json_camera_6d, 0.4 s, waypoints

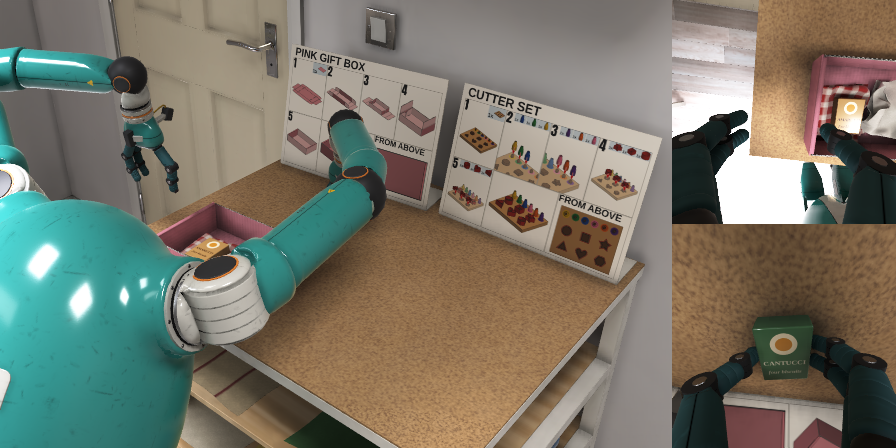R 36 -29 1699, 7 71 70, -95 -16 26, 50, tips 0 -34 145, 12 34 146, -12 34 147. L -370 -93 1566, 8 78 62, 81 31 -50, 79, tips 0 49 145, 12 -47 146, -12 -47 146. Base. Camera 897, 0 -85 -53
{"right": {"position": [0.036, -0.029, 1.699], "rotation": [-0.294, 0.687, -0.664, -0.953, -0.160, 0.256], "gripper": 0.050, "thumb": [0.000, -0.034, 0.145], "index": [0.012, 0.034, 0.146], "middle": [-0.012, 0.034, 0.147]}, "left": {"position": [-0.370, -0.093, 1.566], "rotation": [0.583, -0.541, 0.606, 0.808, 0.312, -0.499], "gripper": 0.079, "thumb": [0.000, 0.049, 0.145], "index": [0.012, -0.047, 0.146], "middle": [-0.012, -0.047, 0.146]}, "base": [0.000, 0.000, 0.000]}

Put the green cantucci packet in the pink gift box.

{"right": {"position": [0.025, -0.071, 1.659], "rotation": [-0.310, 0.685, -0.659, -0.948, -0.169, 0.271], "gripper": 0.035, "thumb": [0.000, -0.025, 0.143], "index": [0.012, 0.026, 0.145], "middle": [-0.012, 0.027, 0.146]}, "left": {"position": [-0.369, -0.093, 1.566], "rotation": [0.583, -0.541, 0.606, 0.808, 0.314, -0.498], "gripper": 0.079, "thumb": [0.000, 0.049, 0.145], "index": [0.012, -0.048, 0.146], "middle": [-0.012, -0.048, 0.146]}, "base": [0.000, 0.000, 0.000]}
